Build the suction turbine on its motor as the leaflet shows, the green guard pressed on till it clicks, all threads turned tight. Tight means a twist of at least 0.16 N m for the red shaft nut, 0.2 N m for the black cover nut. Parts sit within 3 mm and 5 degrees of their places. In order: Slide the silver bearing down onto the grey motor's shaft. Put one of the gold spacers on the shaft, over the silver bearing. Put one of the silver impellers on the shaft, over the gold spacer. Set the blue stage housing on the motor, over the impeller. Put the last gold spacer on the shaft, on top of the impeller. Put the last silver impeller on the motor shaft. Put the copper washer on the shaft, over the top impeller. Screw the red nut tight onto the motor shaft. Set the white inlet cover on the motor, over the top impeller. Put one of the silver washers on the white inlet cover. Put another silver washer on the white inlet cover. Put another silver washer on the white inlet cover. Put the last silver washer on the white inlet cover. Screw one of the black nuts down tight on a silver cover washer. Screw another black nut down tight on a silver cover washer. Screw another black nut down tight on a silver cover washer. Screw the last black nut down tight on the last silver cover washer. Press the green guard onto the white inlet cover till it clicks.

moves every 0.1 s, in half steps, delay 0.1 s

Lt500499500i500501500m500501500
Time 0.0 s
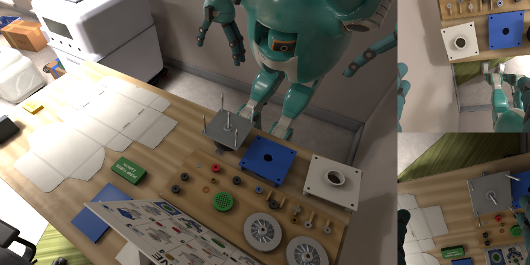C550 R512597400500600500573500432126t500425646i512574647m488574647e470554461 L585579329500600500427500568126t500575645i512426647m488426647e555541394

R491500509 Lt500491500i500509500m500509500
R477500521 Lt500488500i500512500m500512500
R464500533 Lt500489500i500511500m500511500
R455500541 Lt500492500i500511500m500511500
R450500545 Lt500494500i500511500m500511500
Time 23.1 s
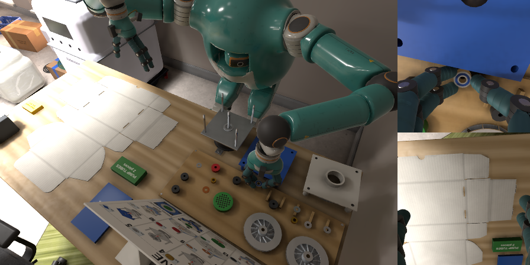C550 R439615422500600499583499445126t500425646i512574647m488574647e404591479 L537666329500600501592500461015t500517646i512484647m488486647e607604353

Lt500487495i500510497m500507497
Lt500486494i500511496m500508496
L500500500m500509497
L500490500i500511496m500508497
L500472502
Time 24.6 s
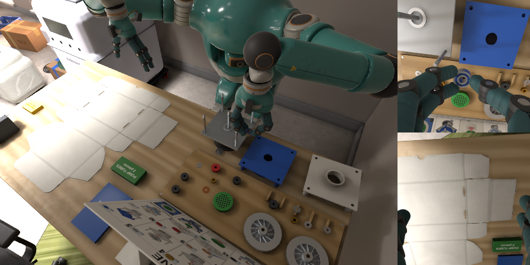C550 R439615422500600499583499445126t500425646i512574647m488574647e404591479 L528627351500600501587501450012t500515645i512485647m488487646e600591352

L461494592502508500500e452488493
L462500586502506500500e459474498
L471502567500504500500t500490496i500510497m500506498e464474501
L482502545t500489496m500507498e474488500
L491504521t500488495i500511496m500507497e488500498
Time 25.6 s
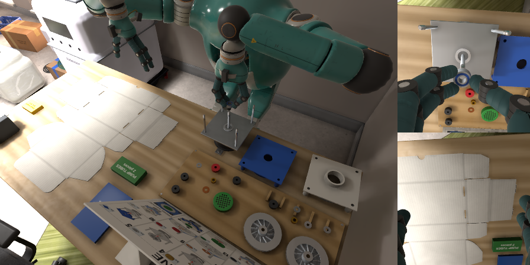C550 R439615422500600499583499445126t500425646i512574647m488574647e404591479 L518627374501600501584500445012t500515646i512485647m488487647e586586351

L500512498506500499500t500484493i500514494m500511495
L500522498508500497500
L500522498506500497500t500484493i500515494
L500518498
L500514500
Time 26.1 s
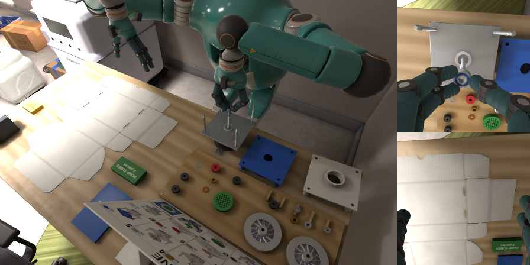C550 R439615422500600499583499445126t500425646i512574647m488574647e404591479 L518631374502600506584501446011t500515645i512485647m488488646e586589350

L500510500500498500500
L500508500500482500500
L500506500500460500500
L502504502500436500500e511486505
L502506502500416500500t500482491i500516493m500510496
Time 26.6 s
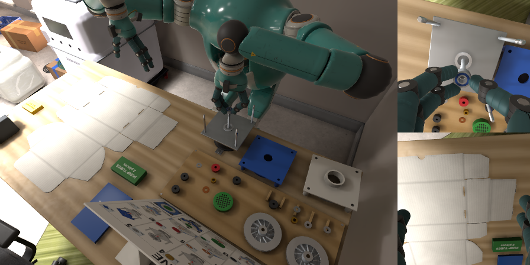C550 R439615422500600499583499445126t500425646i512574647m488574647e404591479 L518633374501600506593501464010t500514645i512485647m488490645e587589350

L500506502500402500500t500480490i500519492m500510496
L500504502500402500500t500478489i500521491m500511495
L500504502500436500500
hold
Lt500479490m500511496
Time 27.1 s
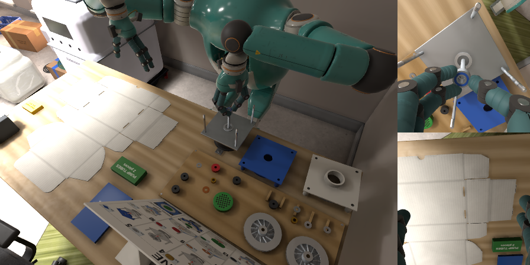C550 R439615422500600499583499445126t500425646i512574647m488574647e404591479 L518633374499600505594500535009t500513644i512485647m488490645e590587351

hold
L498504500500506500500
L498506498500542500500
L499508496500582500500e495510497
L500508498500600500500e492510497
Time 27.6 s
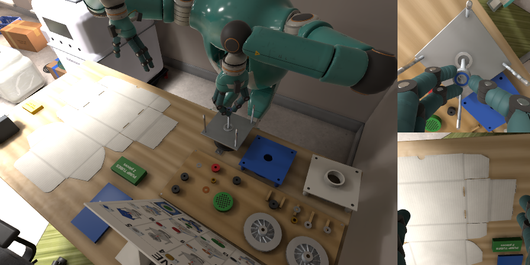C550 R439615422500600499583499445126t500425646i512574647m488574647e404591479 L518634374499600505599500515008t500513644i512484647m488493645e589587351

L498508498500602500500i500523490m500507497e487514496
L498506498500604500500e485514496
L498506498500604498500
L498506500500604498500
L500506500500596500500t500480490i500524489m500506498
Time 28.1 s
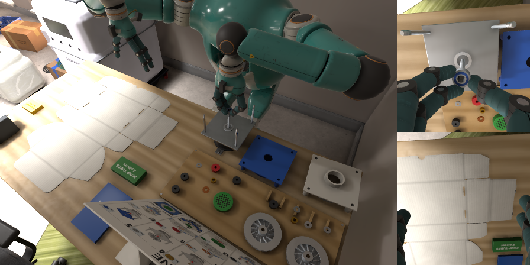C550 R439615422500600499583499445126t500425646i512574647m488574647e404591479 L518634374503600505569502428007t500513644i512483647m488493644e586590350

L500506500500560500500
L502506500500524498500
hold
hold
L502510500500462500500t500477487i500528486m500509495
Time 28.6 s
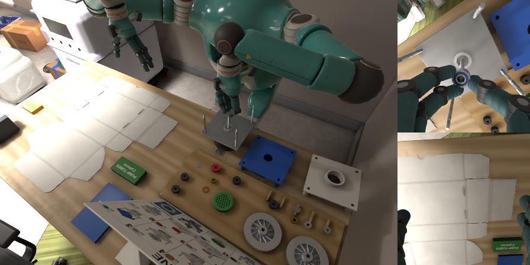C550 R439615422500600499583499445126t500425646i512574647m488574647e404591479 L517634374504600504539503408007t500512644i512483647m488493645e584592349

L500514498500422500500t500470481i500534482m500516492e508492503
L500514500500408498500t500469480i500534481e512488502
L500512502502406500500t500470482i500536480m500510496
L498510502502404500500t500473484i500535481m500510494
L499510504500404500500
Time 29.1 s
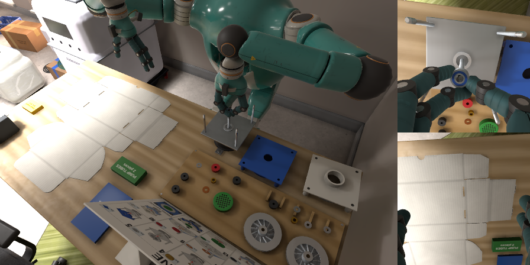C550 R439615422500600499583499445126t500425646i512574647m488574647e404591479 L518635373501600506591501458000t500510642i512482647m488503640e587590350

L497512505500404500500
L495512505500404502500e511486505
L494512503500404502500
L492512503502404500500t500471482i500531485
L490512503502404500500
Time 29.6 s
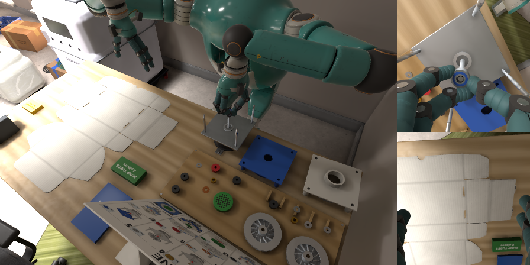C550 R440615422500600499583500445126t500425646i512574647m488574647e404591479 L519636374498600505589500546000t500511643i512483647m488505639e591587351

L490512501500412502500
L488510500498444502500
hold
hold
L489510495500500500500
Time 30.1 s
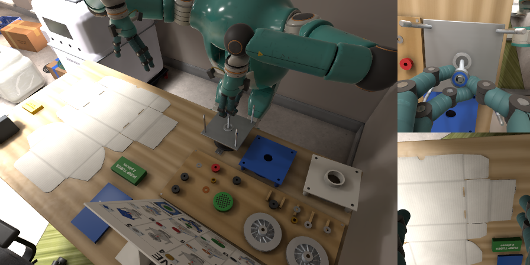C550 R440615422500600499583500445126t500425646i512574647m488574647e404591479 L519636375497600503554499584000t500510643i512483647m488505639e591586351

L489508495
L494504497
L498500498t500477487i500524490m500505497
L498500498t500492496i500509497m500502499
Lt500501500i500500499m500499500
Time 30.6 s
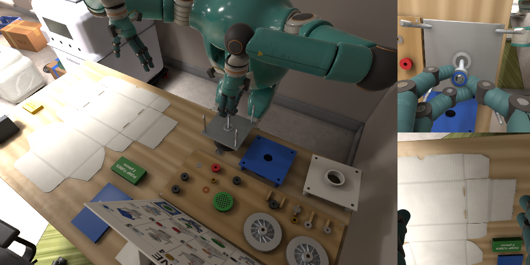C550 R439615422500600499583499445126t500425646i512574647m488574647e404591479 L519636375497600503554499584000t500510643i512482647m488505639e592586351

Lt500502500i500499500m500498500
Lt500503500i500498500m500497500
Lt500503500i500497500m500495501
Lt500507501i500496499m500482505
Lt500509502i500499499m500474508
Lt500505502i500501500m500470509
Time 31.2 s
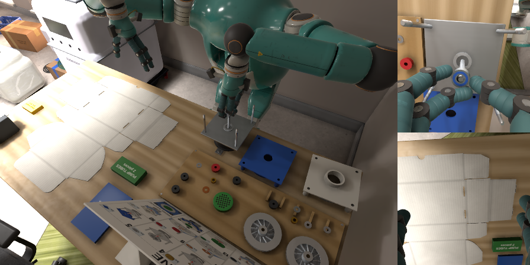C550 R439615422500600499583499445126t500425646i512574647m488574647e404591479 L519636375497600503554499584009t500516643i512478647m488502638e592586351

L498502500i500502500m500473507
L500500502m500492502
L496490503499500496500m500503500
L493482505497500492500m500508499
L497484508
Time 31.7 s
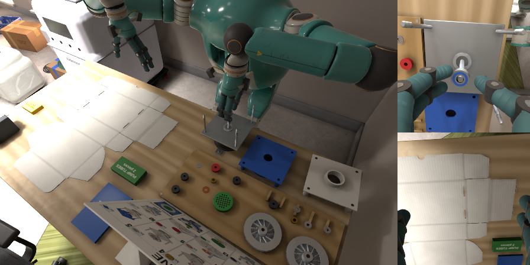C550 R439615422500600499583499445126t500425646i512574647m488574647e404591479 L519635375498600503554499584028t500521645i512479647m488474647e591585351

L506488513499502496500
L512494514e503490504
L510500515e510490503
L508506511
L503514506m500505499
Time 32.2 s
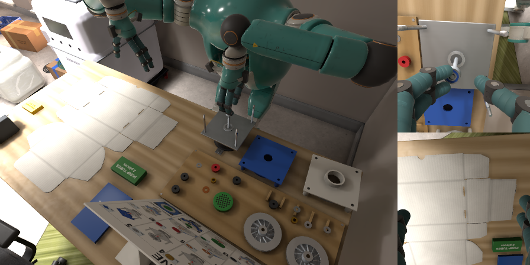C550 R439615422500600499583499445126t500425646i512574647m488574647e404591479 L520633378501600501555498583027t500521645i512479647m488475648e589583352

L501520504502500500500m500507498
L503524504m500508498
L503530504m500509498
L503534506m500509498
Li500498504m500509498
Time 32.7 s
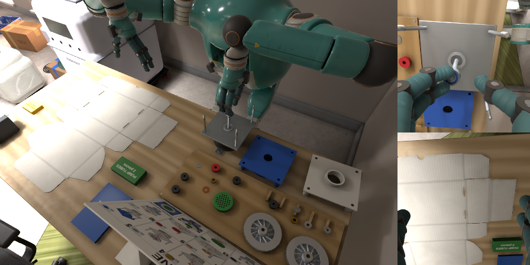C550 R439615422500600499583499445126t500425646i512574647m488574647e404591479 L520634378499600500555501584026t500521645i512481644m488476647e590583352

Li500497505m500510498
L505526507i500496506m500510498
Li500495506m500511498
L505528507i500494506
L505534507i500493506m500512497
L505542507i500492506
L507548509i500490507m500512497
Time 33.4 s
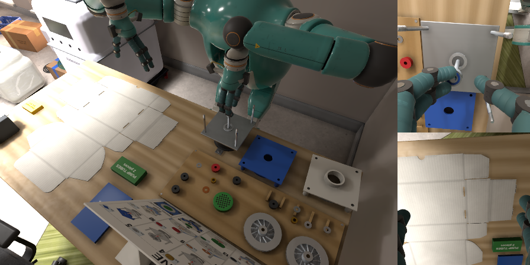C550 R439615422500600499583499445126t500425646i512574647m488574647e404591479 L519635378498600499554502584024t500521645i512484644m488478647e590583352

L507554509i500489508
L500502498500500500500t500501500i500487508
Li500485509
Li500486506
L499504504i500502498m500506498
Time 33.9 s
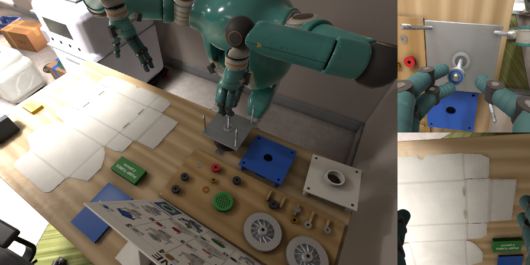C550 R439615422500600499583499445126t500425646i512574647m488574647e404591479 L519635377496600497554504584027t500522645i512472651m488483646e591583352

L499502504i500507495m500504498
Lt500499500i500508495
L502506512507502495500i500504498m500504499
L505506520511504490500
L504502518m500505499
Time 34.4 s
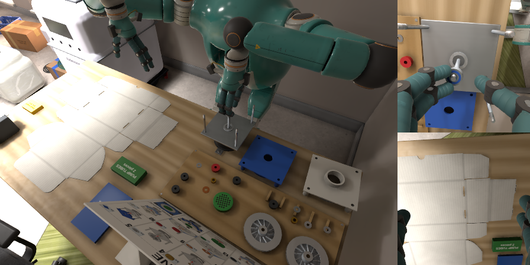C550 R439615422500600499583499445126t500425646i512574647m488574647e404591479 L520635378499600500554501584026t500522645i512476647m488479646e590584352

L502498514505502495500i500505499
L502498512504502497500i500507498m500510498
L501502510i500509498
L501508510i500511498m500512497
L499514510i500512497m500513496
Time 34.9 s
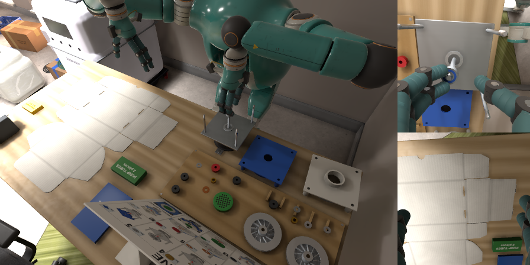C550 R439615422500600499583499445126t500425646i512574647m488574647e404591479 L520634379501600501555498584030t500521645i512473648m488476648e589583352

L500522512i500513497m500513496
L502526512i500514497m500514497
L504532514m500513497
L504536516i500514497m500513497
Li500513498
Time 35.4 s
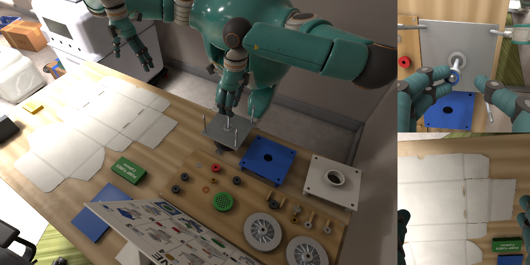C550 R439615422500600499583499445126t500425646i512574647m488574647e404591479 L520635378499600499554501584027t500521645i512477646m488479646e589584351

Li500514499
hold
Li500514500m500512498
L504534518i500515500m500513498
L504538518
L506544517i500515500
L507550519i500515500m500512498
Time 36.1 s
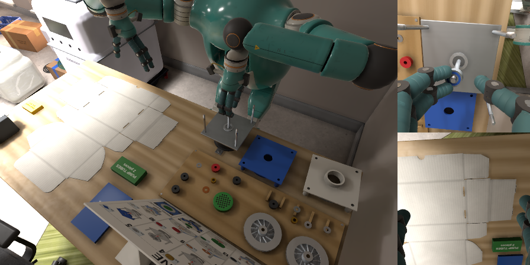C550 R439615422500600499583499445126t500425646i512574647m488574647e404591479 L520636378498600498554503584025t500521645i512478645m488479646e590584351

L498488498498500500500t500501500i500516498m500512497
hold
Lm500505498
L500496502i500500499m500499500
Li500491500m500492501
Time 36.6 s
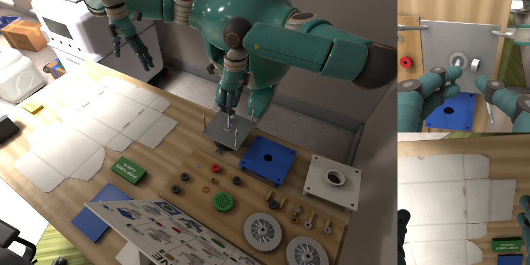C550 R439615422500600499583499445126t500425646i512574647m488574647e404591479 L520635378498600498554503584015t500522645i512490646m488489645e590584352

L500502500t500499500i500490501m500492502
L503504506504500497500i500492501m500494501
L507506509507502495500m500497501
L505500507
L503490504
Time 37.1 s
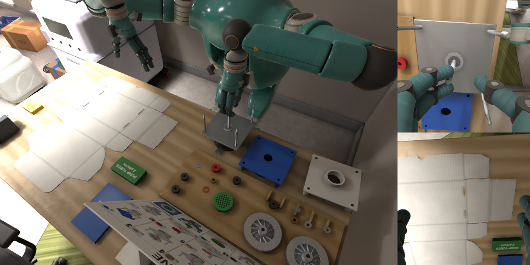C550 R439615422500600499583499445126t500425646i512574647m488574647e404591479 L520636379500600501555499584024t500521645i512480647m488480646e589585351

L500490498502500500500
L497498494
L497508496
L498514498
L500516500
